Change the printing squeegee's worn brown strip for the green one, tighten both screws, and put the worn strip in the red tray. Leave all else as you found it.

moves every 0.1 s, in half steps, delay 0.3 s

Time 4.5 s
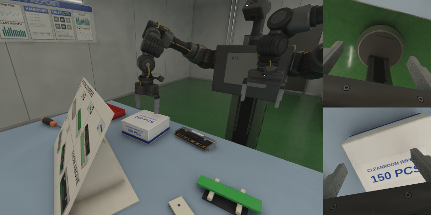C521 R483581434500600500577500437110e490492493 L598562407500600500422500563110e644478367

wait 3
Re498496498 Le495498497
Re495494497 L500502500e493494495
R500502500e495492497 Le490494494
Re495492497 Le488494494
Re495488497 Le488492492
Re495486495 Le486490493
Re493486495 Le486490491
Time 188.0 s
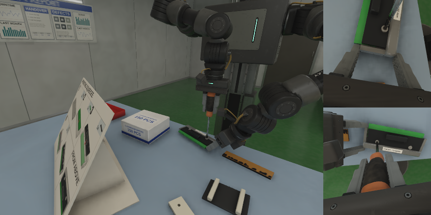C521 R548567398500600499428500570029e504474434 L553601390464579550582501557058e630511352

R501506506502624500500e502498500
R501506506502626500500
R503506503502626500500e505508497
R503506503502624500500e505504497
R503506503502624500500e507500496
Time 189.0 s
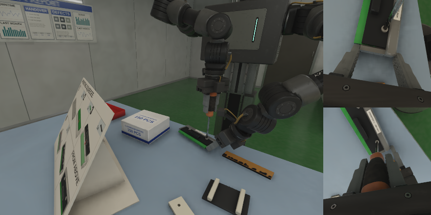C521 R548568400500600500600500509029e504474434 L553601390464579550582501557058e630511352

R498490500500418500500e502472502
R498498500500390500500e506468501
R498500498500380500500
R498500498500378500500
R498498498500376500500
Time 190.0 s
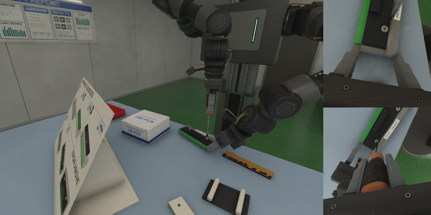C521 R547565399500600500483500598029e507464434 L553601390465579550582501557058e630511352

R502498498498376500500
R502498498498374500500e510486500
R502500500500376500500e500502500
R502498500500378500500e502500500
R502498500500376500500e502504498
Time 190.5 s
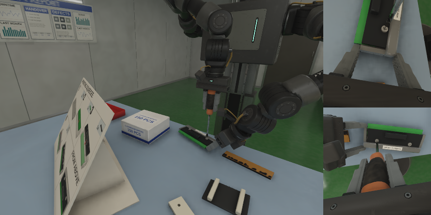C521 R548565398500600500407500538029e512458433 L553601390465579550582501557058e630511352

R504498499500374500500
R504500501500374500500e500500500
R502500502500376500500e498504500
R503500503500376500500e498502500
R501498504500376500500e506496499
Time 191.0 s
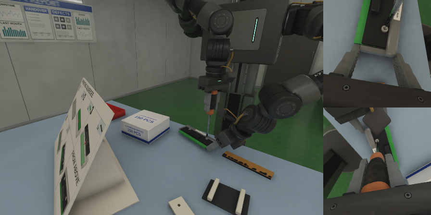C521 R549565398500600500425500434029e513458433 L553601390465579550582501557058e630511352

R501498504500384500500e502496500
R500500502502426500500
R500500502502470500500
R500500500500494500500
hold
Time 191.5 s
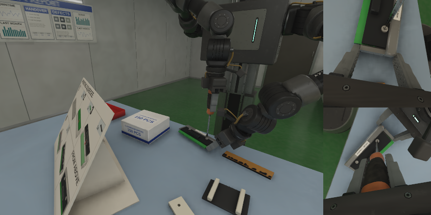C521 R549565399500600500513500401029e513458433 L553601390465579550582501557058e630511352

hold
R500502500
R500506498
R500514498
R500518500500506500500
R500514500500542500500
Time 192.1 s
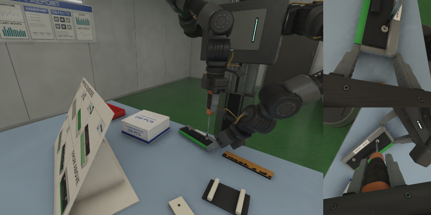C521 R549566399500600500516500401029e513458433 L553601390465579550582501557058e630511352

R500508498500582500500
R498508498500610500500
R498508498500622500500
R498508498498626500500
R498508498500624500500
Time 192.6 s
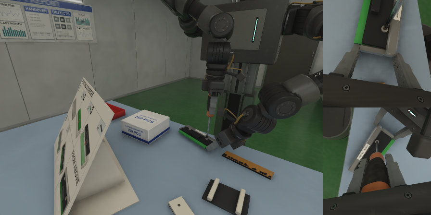C521 R549568398500600500467500405029e511463432 L553601390465579550582501557058e630511352

R496508499500624498500
R496508499500626498500
R496508501498626500500
R496508501498628500500e492520502
R497508503500626500500e491506504
